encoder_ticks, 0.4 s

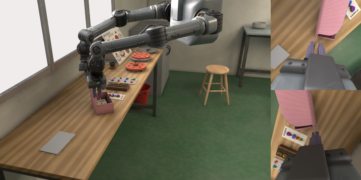R joints 86 14 -108 45 -61 26 38, 648 -120 138, 0 34 -94, 100 -2 0, 1. L joints 85 10 -103 37 -68 26 30, 654 111 154, -1 -34 -94, -100 2 0, 17. Torso joints 496. Base. Camera 916 1377 767, -33 -85 -42, -93 37 -1
3021,2207,824,2558,1349,2346,2479,1,3015,2164,877,2471,1278,2338,2390,17,496,0,0,2048

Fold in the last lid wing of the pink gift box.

3021,2205,823,2557,1349,2346,2479,0,2997,2152,872,2453,1297,2336,2388,9,496,0,0,2048
